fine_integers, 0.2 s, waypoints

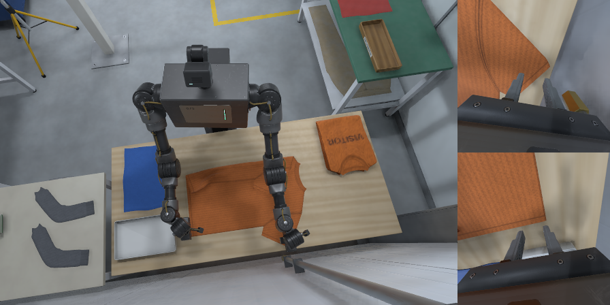R 597 -129 78, 0 0 -100, 99 16 0, 38. L 633 393 77, 0 0 -100, 99 16 0, 40. Base. Camera 660 162 1590, -32 -6 -95, -3 100 -5
59747,-12931,7791,20359,23911,2,3823,63259,39341,7694,20312,23902,-18,3986,0,0,0

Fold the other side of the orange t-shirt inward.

59762,-12924,6873,20398,23790,134,3723,63274,39347,6771,20311,23901,-18,3886,15,0,-6
